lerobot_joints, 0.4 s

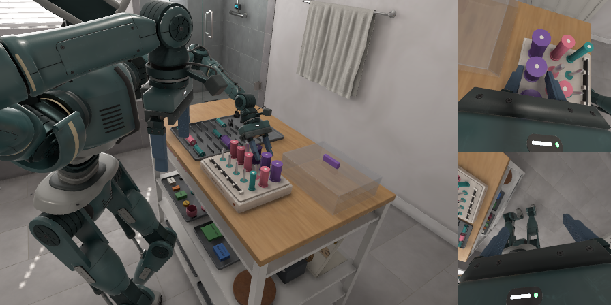R joints 147 52 -115 112 -51 98 -125, 349 -227 379, 0 0 -100, 0 -100 0, 110. L joints 86 67 -107 106 96 -28 -19, 512 226 100, 45 -53 -71, -76 -65 0, 45. Torso joints 408. Base. Camera 518 -667 662, -12 84 -53, 98 18 5
{"right_j1.pos": 147.1, "right_j2.pos": 51.8, "right_j3.pos": -115.0, "right_j4.pos": 112.1, "right_j5.pos": -51.2, "right_j6.pos": 98.3, "right_j7.pos": -124.5, "right_grip.pos": 100, "left_j1.pos": 86.5, "left_j2.pos": 66.7, "left_j3.pos": -106.9, "left_j4.pos": 105.9, "left_j5.pos": 96.4, "left_j6.pos": -27.8, "left_j7.pos": -18.6, "left_grip.pos": 41, "t1.pos": 407.8, "forward.pos": 0.0, "left.pos": 0.0, "turn_left.pos": 0.0}

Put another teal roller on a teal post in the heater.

{"right_j1.pos": 147.1, "right_j2.pos": 51.9, "right_j3.pos": -115.1, "right_j4.pos": 112.2, "right_j5.pos": -51.3, "right_j6.pos": 98.3, "right_j7.pos": -124.5, "right_grip.pos": 100, "left_j1.pos": 89.0, "left_j2.pos": 67.8, "left_j3.pos": -106.4, "left_j4.pos": 107.3, "left_j5.pos": 97.1, "left_j6.pos": -30.3, "left_j7.pos": -17.8, "left_grip.pos": 41, "t1.pos": 408.2, "forward.pos": 0.0, "left.pos": 0.1, "turn_left.pos": 0.0}
